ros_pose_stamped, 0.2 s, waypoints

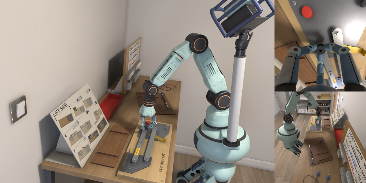R 379 152 56, 2 -3 -100, -66 75 -4, 22, tips 0 -19 145, 17 10 145, -16 10 145. Base. Camera 247 1396 784, 15 -91 -38, -98 -20 9
pose: {position: {x: 0.3790, y: 0.1517, z: 0.0558}, orientation: {x: -0.350, y: 0.937, z: -0.018, w: 0.002}}
gripper: {position: 0.0223}
thumb: {thumb_x: 0.0000, thumb_y: -0.0190, thumb_z: 0.1454}
index: {index_x: 0.0169, index_y: 0.0097, index_z: 0.1452}
middle: {middle_x: -0.0163, middle_y: 0.0096, middle_z: 0.1451}
base: {forward: 0.0000, left: 0.0000, turn_left: 0.000}

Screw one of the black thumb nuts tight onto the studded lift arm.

pose: {position: {x: 0.3779, y: 0.1513, z: 0.0558}, orientation: {x: -0.113, y: 0.993, z: -0.018, w: -0.003}}
gripper: {position: 0.0075}
thumb: {thumb_x: 0.0000, thumb_y: 0.0000, thumb_z: 0.1355}
index: {index_x: -0.0079, index_y: -0.0022, index_z: 0.1293}
middle: {middle_x: 0.0073, middle_y: -0.0016, middle_z: 0.1313}
base: {forward: -0.0002, left: 0.0000, turn_left: 0.000}
